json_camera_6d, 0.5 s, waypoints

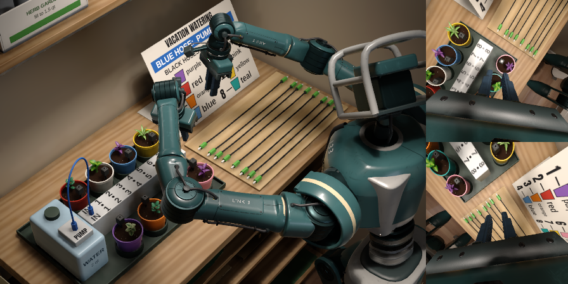R -5 -154 1958, -14 75 64, -45 -63 63, 22. L -89 -19 1826, 11 48 87, 93 25 -26, 22. Base. Camera 1488, 1 -72 -69
{"right": {"position": [-0.005, -0.154, 1.958], "rotation": [-0.881, 0.201, -0.428, -0.451, -0.627, 0.635], "gripper": 0.022}, "left": {"position": [-0.089, -0.019, 1.826], "rotation": [0.345, -0.840, 0.419, 0.932, 0.253, -0.261], "gripper": 0.022}, "base": [0.000, 0.000, 0.000]}

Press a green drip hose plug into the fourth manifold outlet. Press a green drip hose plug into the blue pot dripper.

{"right": {"position": [-0.003, -0.156, 1.961], "rotation": [-0.881, 0.192, -0.432, -0.449, -0.629, 0.635], "gripper": 0.022}, "left": {"position": [-0.087, -0.022, 1.828], "rotation": [0.348, -0.837, 0.423, 0.931, 0.255, -0.261], "gripper": 0.022}, "base": [0.000, -0.053, -0.201]}
